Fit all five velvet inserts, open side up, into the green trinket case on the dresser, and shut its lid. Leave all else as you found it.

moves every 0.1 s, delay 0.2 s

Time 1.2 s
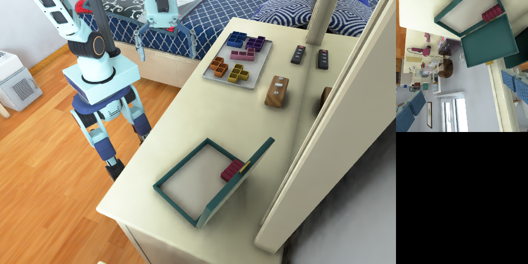C549 R481598408518550415595512528138e387544437

hold
R501500500
R505500501500498501500
R512500502499495501500
R520500504499491502500
R529501506499487503500
R536500509498484504500
R544499513496480505500e511500501
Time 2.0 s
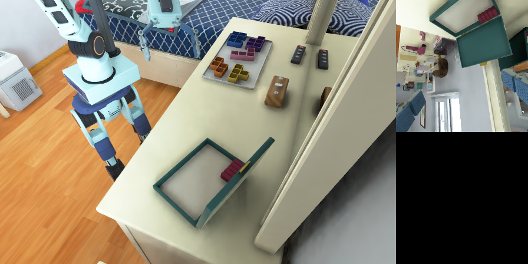C549 R487598409525549417592515537138e390544437

R550498518494476506500e512500501
R555497523493473507500e514501500
R560496529491470507500e515501500
R563495536488467507500e516501501
R564493545485463508500e517501502
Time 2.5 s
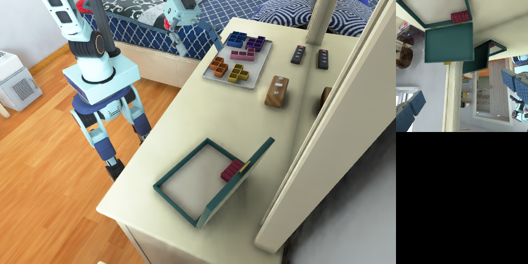C549 R513597418552546428567530567138e398543439

R564492554481461508500e518501504
R561492562478459507500e519501506
R556493571475457506500e519501508
R548494579471456505500e519500509
R539496585468455504500e519500511
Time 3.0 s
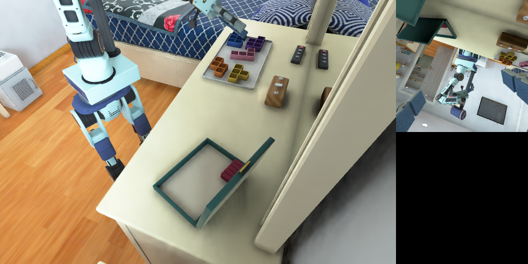C549 R546593446584537461508563578138e409544443

R530498587466454502500e519501512
R521502585465454499500e519502512
R513506580465456497500e521504511
R508510572466458496500e523506509
R504513563467459495500e525508507
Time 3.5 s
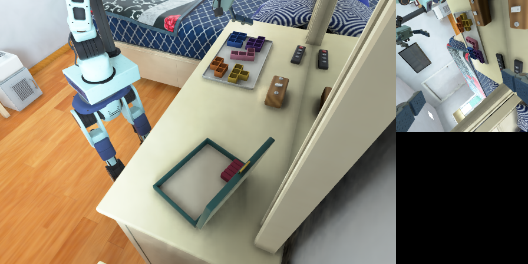C549 R562593491593533515465593512138e419544450

R502518553468461493500e527510507
R500524543469463492500e528511509
R498529537469464492500e529512512
R496534530470466493500e528513514
R493536525472467493500e527513517
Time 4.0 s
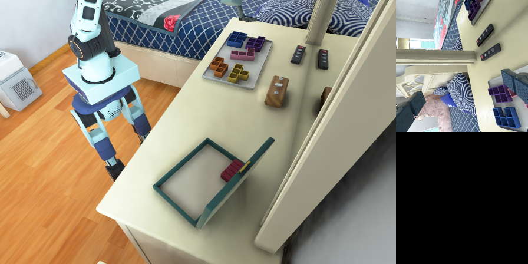C549 R563602520572544553496579439138e434549457

R490537520473467494500e524512520
R487537515474469495500e521511522
R486536510475471495500e518511523
R486533506476472496500e516510523
R486529503478474497500e514510523
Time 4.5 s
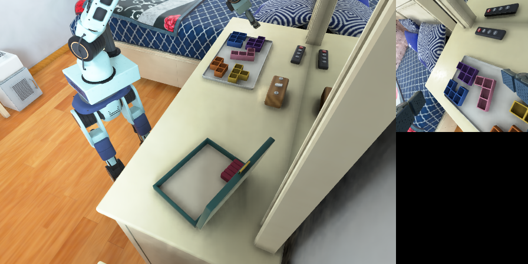C549 R558621531544567560549538422138e446555467

R486525500480476499500e512509522
R487521498482478499500e510508521
R489517497484481499500e507507519
R490514496486484500500e506507516
R492510496489488501500e505505514
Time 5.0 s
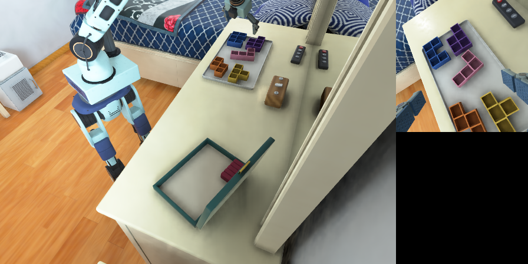C549 R551635532523586546583508445138e452560478

R494507497492490501500e503504511
R495505498494493500500
R498503498496496500500
R499501499
hold
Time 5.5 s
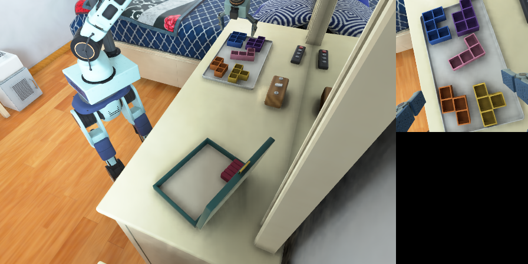C549 R547640530515592535592500462138e453562483

hold
B499501500
B498506500
B495513500
B492520500
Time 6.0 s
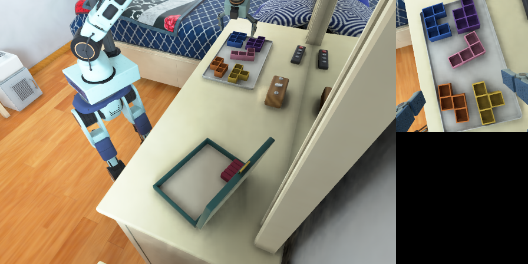C549 R547640530514593535593500462138e454562484

B489526500
B487530500
B486532501
B486533501
B486534500
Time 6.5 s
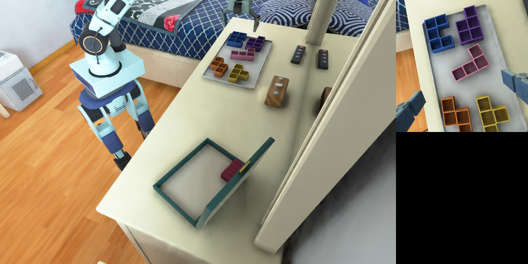C549 R553640545514593535593500462138e459562498

R500500500 B486532500
B488528500
B490522500
B493516500
B496510500
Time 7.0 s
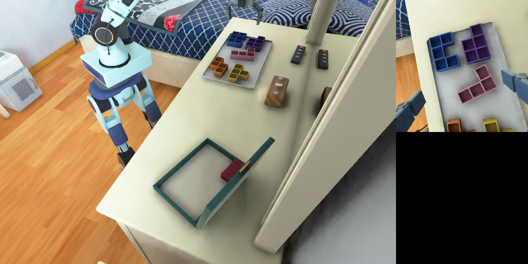C549 R559640562514593535593500462138e466562515

hold
hold
hold
hold
hold
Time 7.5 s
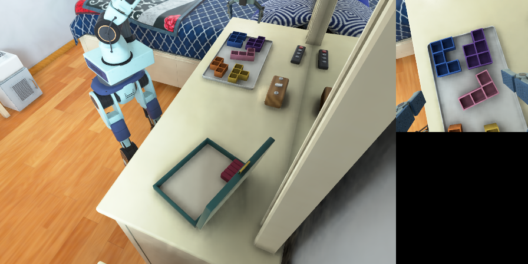C549 R560640563514593535593500462138e467562517

R508506503500500500460
R516513506500500500460
R525522509500500500460
R530525511500500500460
R532528512500500500460
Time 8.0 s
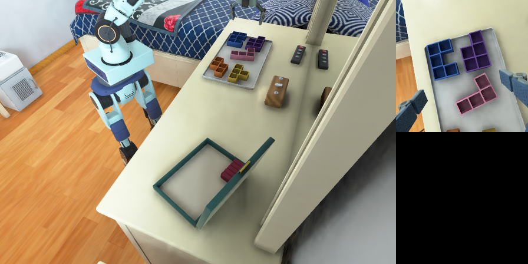C549 R567645566514593535593500462121e473569519

R531529512500501499460
R524529509500501499460
R514525505500500499460
R507520502500500499460
R503515500500500499472
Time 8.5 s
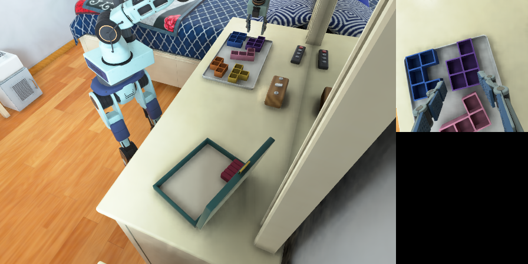C549 R580660571513593534593501462049e485592525

R500511500
R500507500
hold
hold
hold
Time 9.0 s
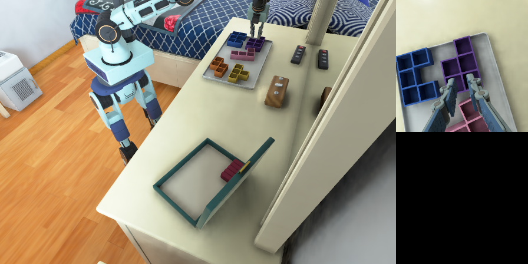C549 R581665572514593534593500462022e486594525

R500505501501500500500
R499511502
R499517501501500500500
R500519501
R500520500
R500518501
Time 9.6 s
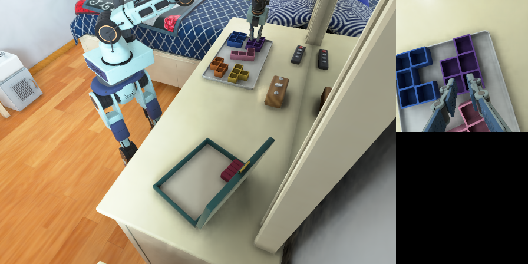C549 R580670572514592536593500462022e487595524

R500515500
R500511500
R500507500
R500504500500500500478
R500502500
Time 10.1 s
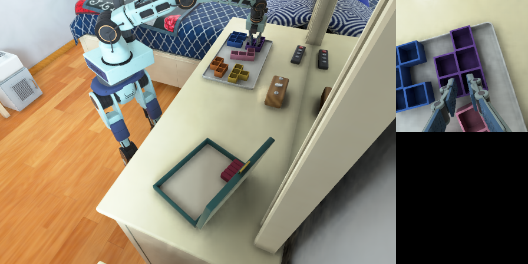C549 R580678572514592536593501462022e487597524

hold
hold
hold
hold
R500499500
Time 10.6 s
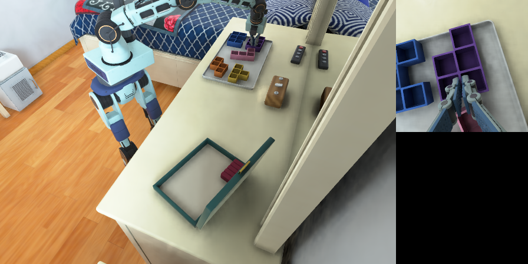C549 R580679572514592536593501462003e487597524

R500494500
R500488500
R500480500
R499474498500501500500
R495466487500503500500
R490462472500507500500
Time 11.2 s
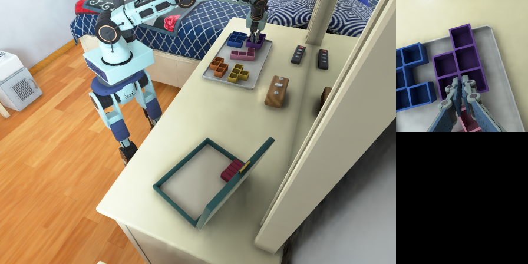C549 R580672572514592536592500462003e486594524

R483464452500511500500
R476473438500514500500
R472480429500516501500e463448472
R471484427500518501500e464458476
R472488428500519501500e466466479
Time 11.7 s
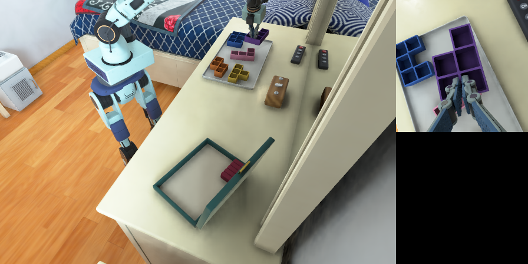C549 R571655545523592532582499443003e471566511

R471490425500520502500
R471490426500521502500
R471491426499522501500
R472492428499522501500
R471494426499523501500
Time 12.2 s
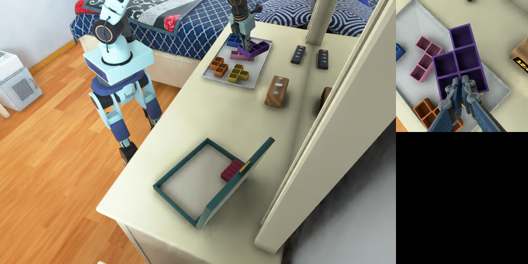C549 R556650506532592521555500416003e453551500

R472496426500523501500
R472497426500523500500
R472497427499523500500
R472498427499523501500e493497493
R471500425499524501500e497500492
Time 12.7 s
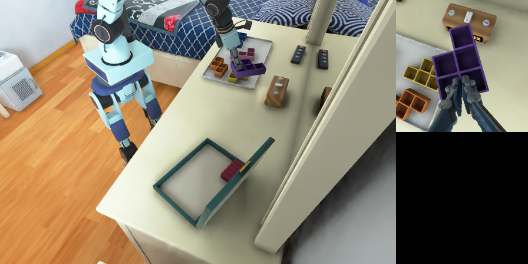C549 R542647465538592506514501401003e443546494

R471502426500523500500e500503488
R472503427500522500500e502505485
R472503427499522500500
R471505426499522500500
R471507426499520500500
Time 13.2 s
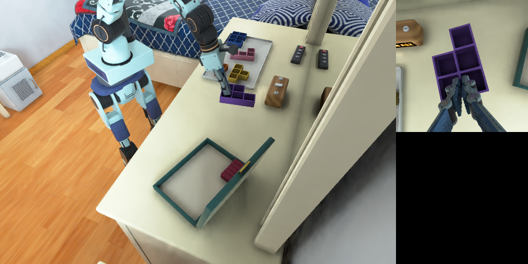C549 R527648425536593490472501404003e443548487

R471508427499519500500
R472509429499518500500
R474511434499515500500
R477515442499512500500
R483519456499509500500
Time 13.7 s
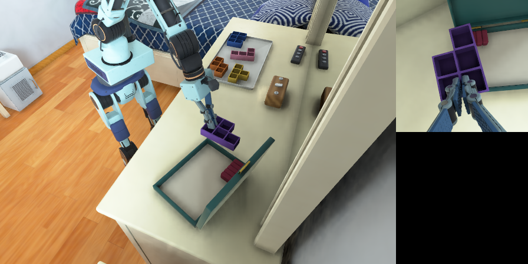C549 R512653386530593479441501419003e448557471

R489521471499506500500
R495519486498503500500
R499516496
R501512501
R501508501500500500500
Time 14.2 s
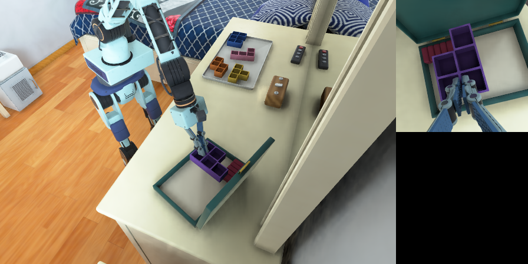C549 R507663371528593475433500425003e450565461

R500504500
hold
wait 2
R500501500
R501503500
R502505499500500499500
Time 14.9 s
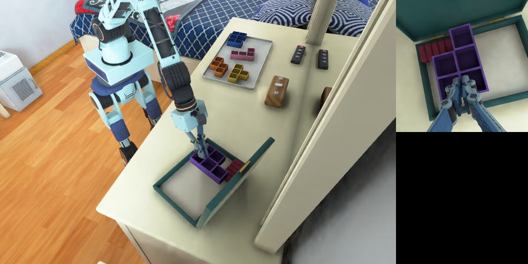C549 R507666372528593475433500425003e451566461

R502505499
R501505499
R502505499
R502505499501500499500
R502505499
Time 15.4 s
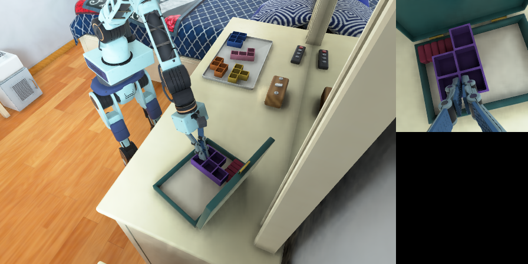C549 R508668371528593475433500425003e451568459

R501505499e504504500
R501505500e504503501
R501506501
R500505500
R501504500
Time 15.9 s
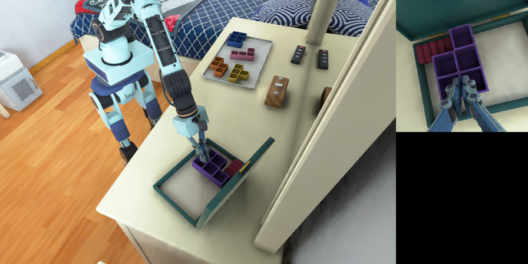C549 R509671371529593476433502425003e453569459

R501504500
R500504500
R500505500
R501505500
R501506500
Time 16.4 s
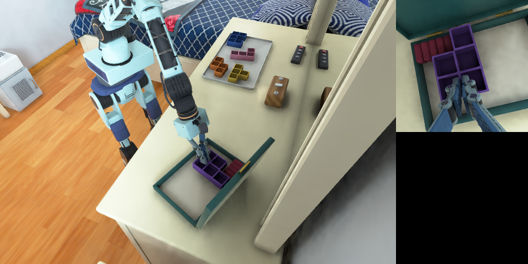C549 R509674371529593476433502426003e453570458

R501505500
R501505500
R501505499
R501505499
R500505500
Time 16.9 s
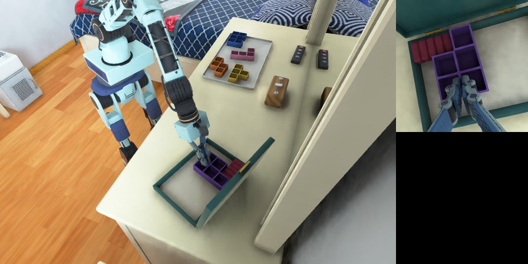C549 R509677371529593476433502426003e454572457

hold
hold
hold
R500500500500500500516
hold
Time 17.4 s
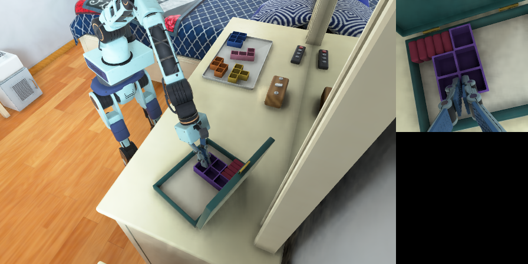C549 R509679371529593476433502426003e454573457

hold
hold
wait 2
R500499500
R500494500
R500488500
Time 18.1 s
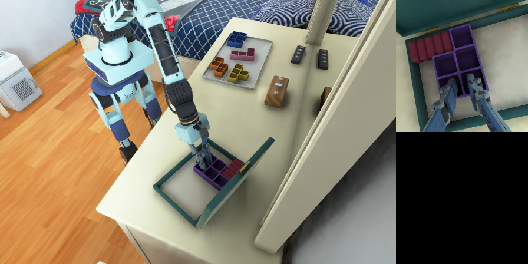C549 R510679371529593476433502426022e454573457

R500480501
R502475506501501499500
R508472522503502498500
R514473538505504497500
R519478551506505496500
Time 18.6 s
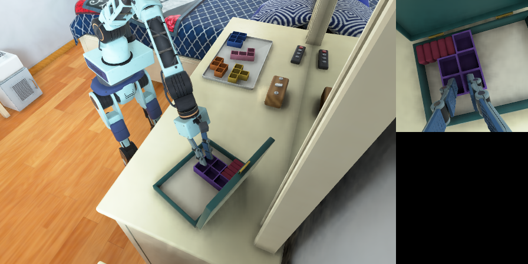C549 R510669373530592476433503426022e452567461

R521484557508506495500
R521488560510507495500
R521490561511508496500
R522491561511508497500e499487528
R522492561512508497500e500489526
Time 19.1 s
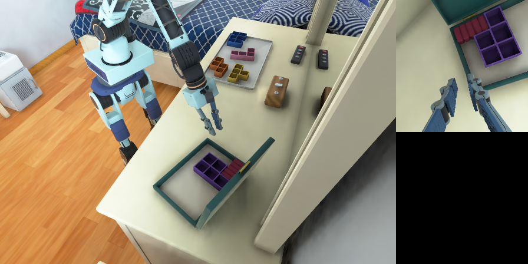C549 R520659402536592486426518436022e449555477

R522493562513508498500
R521494561514508499500
R521495561514508500500
R522496562514509501500
R522497561514509502500
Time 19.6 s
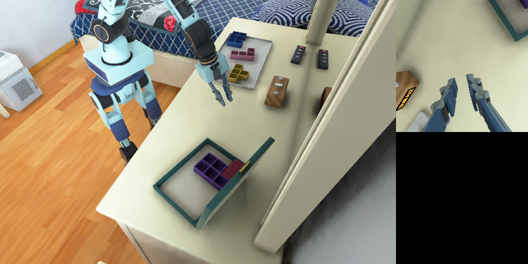C549 R531655435538593501418534454022e449550490

R522498562514509503500
R521499561513509504500
R521499562513509506500
R521501561512509507500
R522502561511509507500e517510519
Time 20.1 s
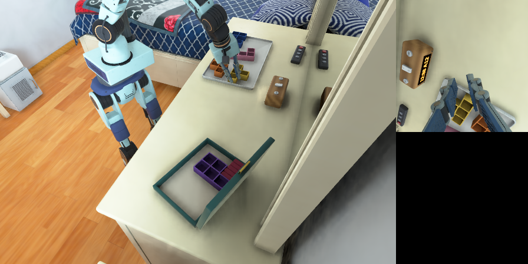C549 R542654469533593518410537478022e452550499

R521503562510509508500
R521503562509508509500
R522505562508508509500
R522506561507508509500
R521507560506508509500
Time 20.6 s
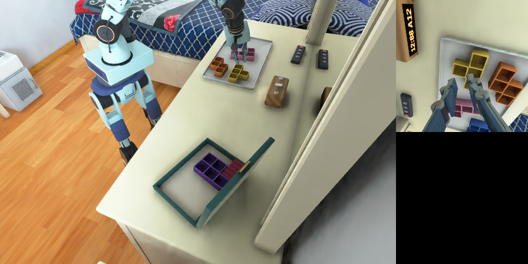C549 R553655503522593530403523499022e462557509

R521507561506507509500
R520510559504506508500
R519512555503506507500
R515514544502505505500
R511516531502503504500
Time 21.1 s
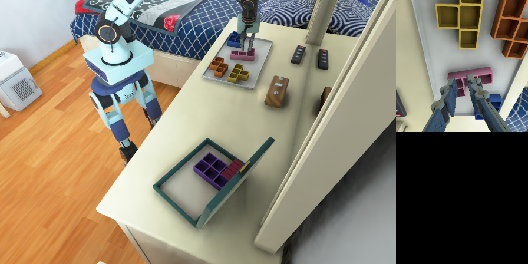C549 R563660535510593536401505514022e474571520

R506516517
R503516507501501500500
R501511501
R500508500e501502503
R500504499e500501503
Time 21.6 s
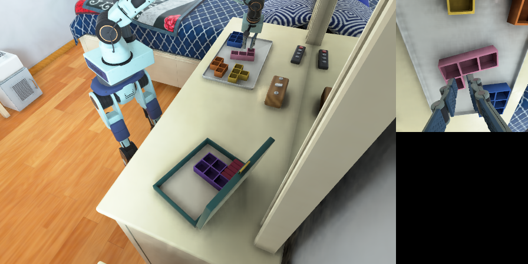C549 R567668547506592538402499518022e479578523

hold
hold
hold
R500507500
R501513501
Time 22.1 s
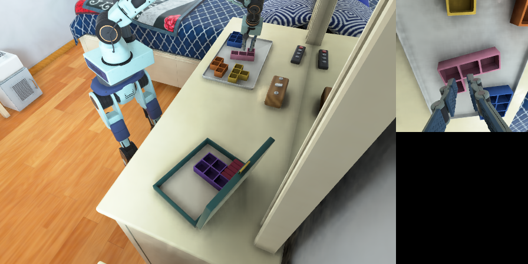C549 R567669547507592538402500518022e479579524

R500517501
R500517500
R500515500
R500512500501499500500
R500507500
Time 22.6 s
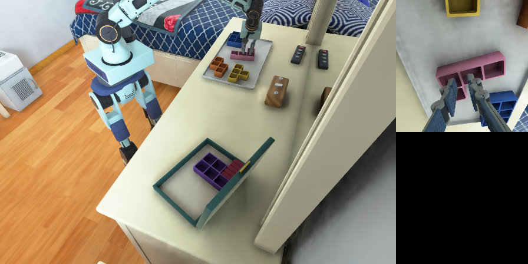C549 R567677547507592538402500518022e480582524

R500504500500500500478
hold
hold
hold
hold
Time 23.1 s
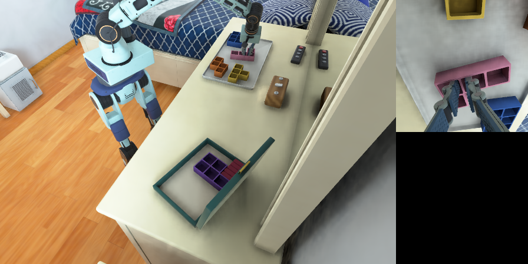C549 R567680548506592538402500517004e481583524

hold
hold
R500495500
R500488500
R500480500
R499473498500499500500
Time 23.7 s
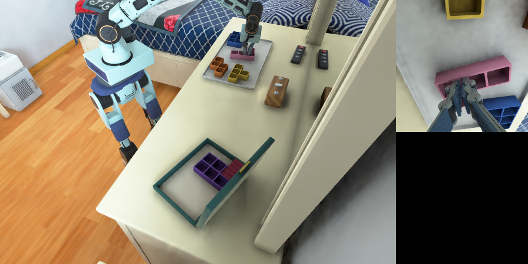C549 R567677547506592538402500518003e481582524

R495465488500494500500
R490462475500488501500
R483467459500483501500
R478476447500479501500
R475484441500475501500
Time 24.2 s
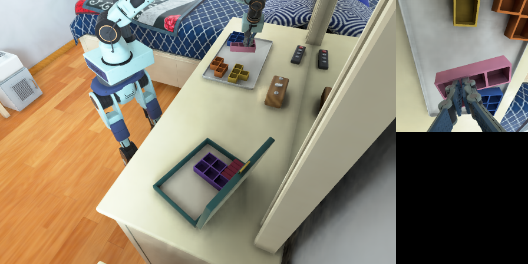C549 R563660537501592538400500502003e478575518

R474488439500473501500
R474491440500472501500e504506474
R474492440500470501500e505509476
R473494439500468501500e505511476
R473495439500468501500
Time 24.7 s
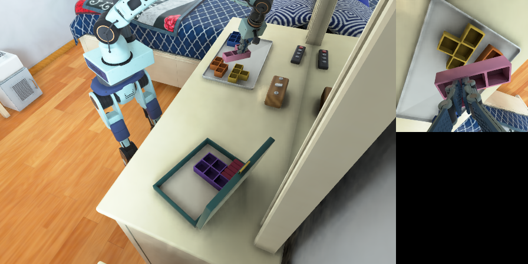C549 R550653505483593534411500453003e478576503

R474496438499467501500
R474497437499466501500
R475499437500466501500
R476499437500466501500
R476500437499466501500
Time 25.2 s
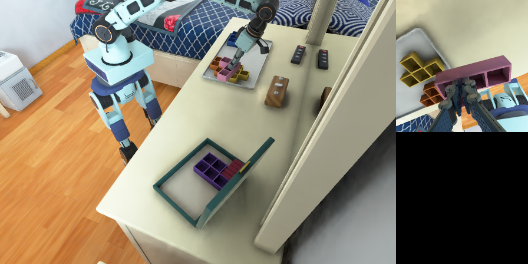C549 R537651472467593518454501411003e479580491

R477501437499466500500
R478502436499467500500
R480503435499467500500
R483505436500468500500
R485506435500470500500
